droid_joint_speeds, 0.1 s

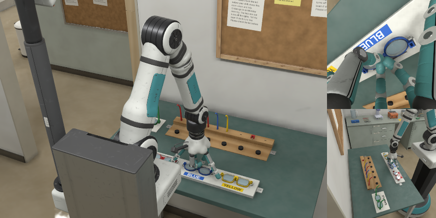R joints 12 21 140 0 19 -12, 386 -70 43, 0 0 -100, 100 -1 0, 0, tips 0 -6 141, 103 -34 138, 7 6 143, -6 6 143, -103 -33 138. Torso joints 731. Base. Camera -775 -559 1146, 74 40 -55, 44 -89 -5

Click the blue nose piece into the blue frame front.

[0.00, 0.14, -0.03, 0.00, -0.11, 0.00, 0.92, 0.000, 0.000, 0.000, -0.025, 0.007, 0.029, -0.003, 0.011, 0.005, 0.000, 0.012, 0.006, 0.019, -0.001, 0.023, -0.001, 0.000, 0.000, 0.00]
